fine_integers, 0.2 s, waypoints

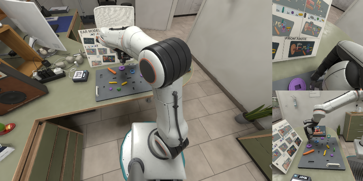R 654 260 94, 0 0 -100, 85 -53 0, 0, tips 21 53 177, 24 76 178, 9 62 105, -14 57 94, -30 56 85. Camera 13 157 602, 56 0 -83, 0 -100 0
65449,25979,9421,-27461,-15195,-63,0,2145,5306,17651,2366,7624,17834,924,6157,10501,-1406,5685,9356,-3010,5571,8475

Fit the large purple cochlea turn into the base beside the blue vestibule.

65432,27175,8604,-27464,-15201,-56,1809,2145,3706,17651,2166,9724,17834,921,6158,10514,-1408,5662,9373,-2945,5581,8422
